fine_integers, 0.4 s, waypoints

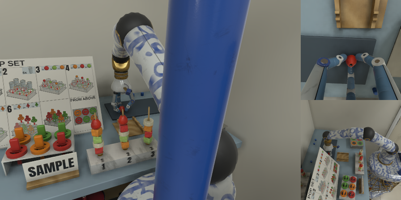R 632 -12 27, 1 -1 -100, 49 87 -1, 25, tips 0 -20 147, 19 11 147, -17 10 147. Base. Camera -178 248 438, 82 -41 -40, -43 -90 5
63218,-1224,2674,7918,30309,-193,2543,0,-2022,14721,1893,1088,14687,-1729,1023,14735,0,0,0

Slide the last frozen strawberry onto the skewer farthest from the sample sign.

63213,-1219,2635,7919,30313,-194,959,0,-1702,14510,1457,804,14476,-1254,722,14458,-3,1,0
